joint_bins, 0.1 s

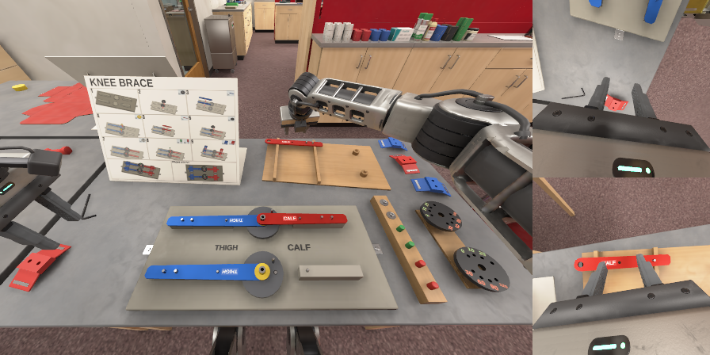R joints 85 15 -91 59 -120 66 47, 672 -104 84, 53 -6 -85, 4 -99 9, 52. L joints 116 97 -102 137 -82 102 -48, 260 350 151, 0 0 -100, -100 -1 0, 40. Torso joints 337. Base. Head 0 47. Camera 120 0 429, 68 0 -73, 0 -100 0

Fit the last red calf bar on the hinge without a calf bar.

125 124 129 117 126 120 131 121 128 128 128 128 128 128 128 94 128 128 128 128 128 128
